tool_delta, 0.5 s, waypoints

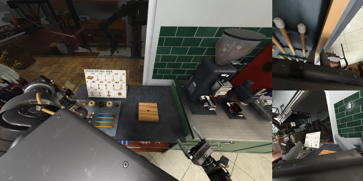R 267 517 145, -52 -24 82, 85 0 53, 110. L -478 781 243, -50 87 2, -4 0 -100, 16. Base. Camera 1609, 0 75 66, 100 0 0

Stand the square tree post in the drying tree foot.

R500500500 L493500487500500500484 B500500500
